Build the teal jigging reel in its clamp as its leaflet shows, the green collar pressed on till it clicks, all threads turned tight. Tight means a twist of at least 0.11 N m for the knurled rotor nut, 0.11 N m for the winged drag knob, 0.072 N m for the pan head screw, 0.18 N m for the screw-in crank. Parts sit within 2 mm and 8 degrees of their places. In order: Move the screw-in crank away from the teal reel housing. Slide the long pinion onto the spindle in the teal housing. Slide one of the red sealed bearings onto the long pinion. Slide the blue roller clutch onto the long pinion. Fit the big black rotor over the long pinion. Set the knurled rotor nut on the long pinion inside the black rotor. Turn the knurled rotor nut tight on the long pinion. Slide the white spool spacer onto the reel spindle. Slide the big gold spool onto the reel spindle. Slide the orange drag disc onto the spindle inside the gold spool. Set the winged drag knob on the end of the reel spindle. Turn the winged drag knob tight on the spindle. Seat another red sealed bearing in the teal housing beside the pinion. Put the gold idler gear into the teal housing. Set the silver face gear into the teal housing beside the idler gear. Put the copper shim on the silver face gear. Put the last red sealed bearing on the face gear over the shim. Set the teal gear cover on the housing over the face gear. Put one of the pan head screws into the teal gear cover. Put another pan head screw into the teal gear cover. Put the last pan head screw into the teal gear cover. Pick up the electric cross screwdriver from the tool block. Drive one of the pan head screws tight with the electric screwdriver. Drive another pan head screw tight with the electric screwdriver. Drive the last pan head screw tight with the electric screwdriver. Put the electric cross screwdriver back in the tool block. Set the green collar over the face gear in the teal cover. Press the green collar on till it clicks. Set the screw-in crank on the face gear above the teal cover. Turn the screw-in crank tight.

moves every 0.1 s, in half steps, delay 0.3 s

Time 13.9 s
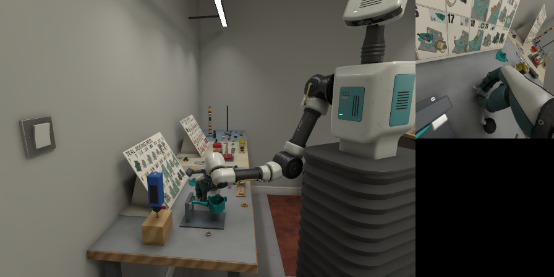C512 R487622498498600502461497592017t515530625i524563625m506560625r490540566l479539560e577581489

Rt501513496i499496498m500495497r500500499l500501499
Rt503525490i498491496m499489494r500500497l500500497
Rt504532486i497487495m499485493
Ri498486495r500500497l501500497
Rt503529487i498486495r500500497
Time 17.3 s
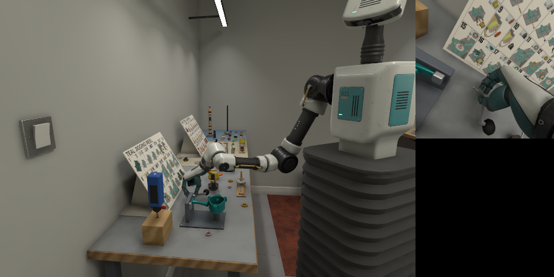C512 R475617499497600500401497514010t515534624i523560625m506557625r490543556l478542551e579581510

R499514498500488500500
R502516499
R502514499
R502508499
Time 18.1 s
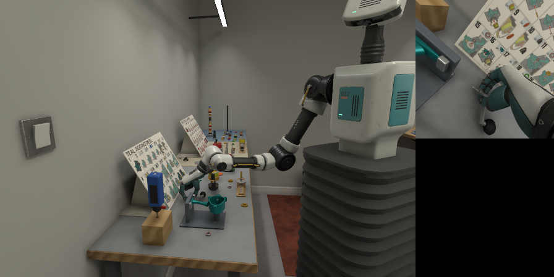C512 R473622498497600500400497498010t515534624i523560625m506557625r490543556l478542551e578580512

Rt500499500i500501500m500501500
Rt500498500i500502500m500502500
Rt500496500i500504500m500504500
R502488499t500495500i500506500m500508500r500498502l500499502
R504476499t500495500i500504500r500499504l500499503
R507456500i500501500m500504500r500497504l501497504
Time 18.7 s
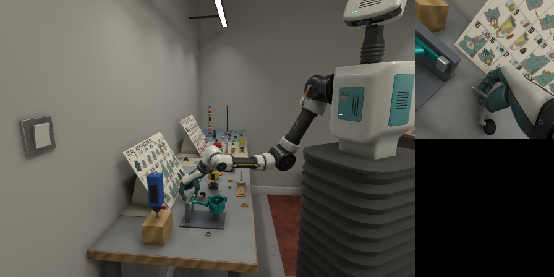C512 R473622498497600500400497499015t515531624i524563625m506560625r490543556l478542551e578580512

R514446502t501500500r500499506l501499505
R516448501r500500504
R513460500r500500504l501500503
R507478500r500500502
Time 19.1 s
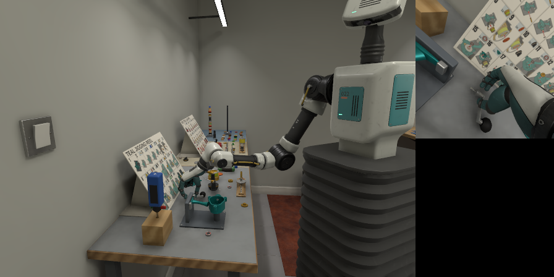C512 R474615499497600500400497499025t515526624i524566625m506566625r490540561l478539555e578580514

Rr500500502l500500502
hold
R502496499l500500501
hold
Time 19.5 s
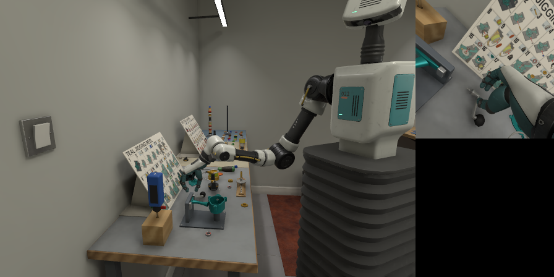C512 R476611499497600500400497499024t515527624i524566625m506566625r490541566l478539559e578580516

R519484505500508500500t500503499m500499499
R551466514501520502500t500509498i500497499m500496498r500500499l501500498
R578450523500532503500t500504500i500499500m500498500r500499500l501500500
R588444526500536503500t501509498i499496499m500496499r500500498l500501498
R577450524500532503500t500496501i500503501m500502501r500500501l500500501
R556464517500522500500t499494501i500502501
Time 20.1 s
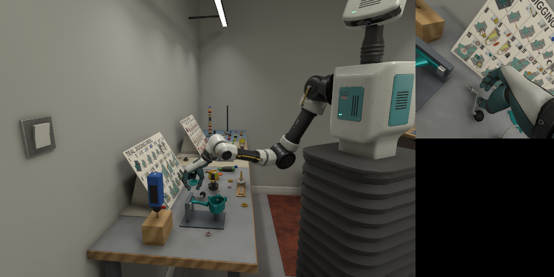C512 R481607501496600500400496507017t515533623i524564624m506564624r490541565l479539559e584581520

R535480509500514500500
R514490502t500497501
hold
hold
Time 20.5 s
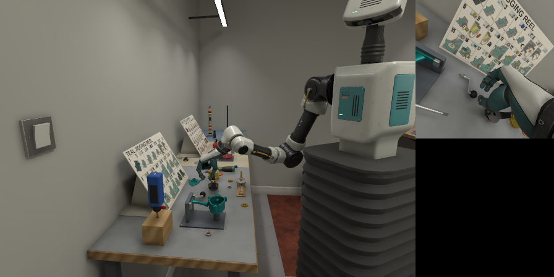C512 R495599505495600500404495526020t515530624i523566625m506565625r490540566l479539559e592581525

hold
hold
R500498497
hold
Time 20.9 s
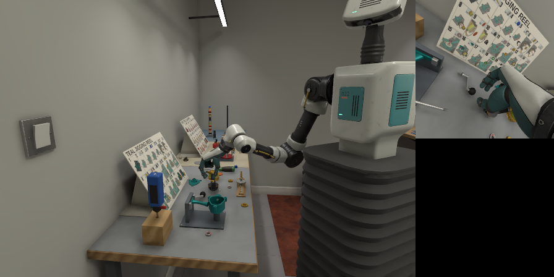C512 R496598506495600501404495528022t515528625i523566625m506566625r490540566l479539560e592581525

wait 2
B497499495
B490498482
B480496464
R508494501500500500500 B471495450
R510494503 B466494441
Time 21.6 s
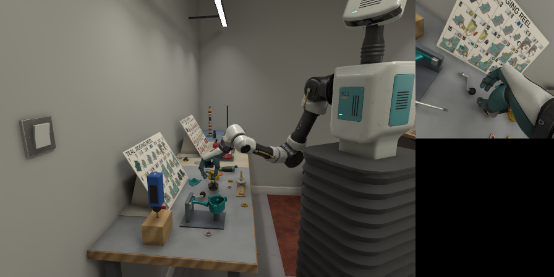C512 R496599507495600501404495529022t515528625i523566625m506566625r490540566l479539560e595581526

B466494441
B471494448
B479495462
B489498480
